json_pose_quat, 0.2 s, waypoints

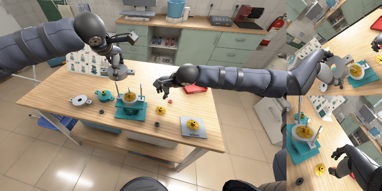R 518 -152 158, 0 0 -100, 97 23 0, 33, tips 15 23 124, 24 70 126, 6 70 125, -10 40 66, -21 39 60. L 551 52 296, 0 0 -100, -99 17 0, 81, tips 16 0 125, 22 -96 126, 4 -97 125, -13 -92 122, -27 -90 109. Base. Head -6 48. Camera 129 -10 587, 67 -7 -74, -11 -99 0
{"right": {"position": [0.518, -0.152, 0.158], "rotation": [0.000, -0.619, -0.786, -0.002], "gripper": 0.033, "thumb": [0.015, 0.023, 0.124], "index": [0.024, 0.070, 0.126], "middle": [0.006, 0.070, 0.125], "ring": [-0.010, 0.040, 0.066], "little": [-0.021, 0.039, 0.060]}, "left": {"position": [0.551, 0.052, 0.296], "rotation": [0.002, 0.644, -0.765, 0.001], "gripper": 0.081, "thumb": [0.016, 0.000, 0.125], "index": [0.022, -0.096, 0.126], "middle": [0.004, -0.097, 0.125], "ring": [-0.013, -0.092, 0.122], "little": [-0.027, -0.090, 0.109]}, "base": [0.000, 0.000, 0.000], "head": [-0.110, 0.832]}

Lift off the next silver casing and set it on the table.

{"right": {"position": [0.520, -0.136, 0.206], "rotation": [0.000, -0.656, -0.755, -0.002], "thumb": [0.015, 0.022, 0.124], "middle": [0.006, 0.071, 0.125]}, "left": {"position": [0.567, 0.102, 0.288], "rotation": [0.002, 0.667, -0.745, 0.001], "gripper": 0.067, "thumb": [0.016, -0.032, 0.123], "index": [0.021, -0.078, 0.127], "middle": [0.004, -0.087, 0.125], "ring": [-0.012, -0.088, 0.122], "little": [-0.028, -0.094, 0.107]}}
